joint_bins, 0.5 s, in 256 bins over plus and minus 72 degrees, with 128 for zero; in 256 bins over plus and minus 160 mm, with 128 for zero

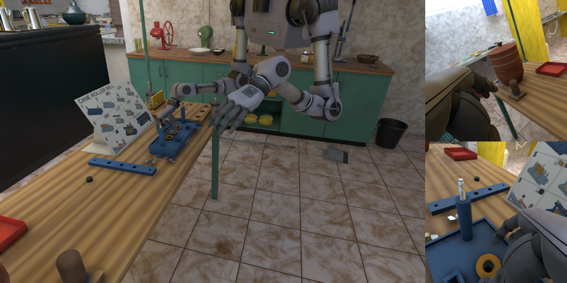R joints -3 -3 96 15 -57 15, 468 -184 70, 0 45 -89, 98 -18 -9, 32, tips 15 15 124, 23 80 125, 5 43 74, -11 40 66, -27 37 59. L joints -9 17 135 0 -71 40, 458 326 324, 39 -15 -91, -86 -41 -30, 96, tips 15 12 123, 26 -105 124, 5 -106 125, -16 -106 122, -40 -102 103. Torso joints 562. Base. Camera 821 917 645, -42 -77 -48, -88 48 1

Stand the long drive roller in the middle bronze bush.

128 128 134 127 122 130 86 128 126 128 128 130 129 128 128 132 128 128 128 128 128 128 128 128 128 128 128 128 255 128 128 128 128 128 128 128 128 128 128 128 128 128 128 128 128 128 128 128
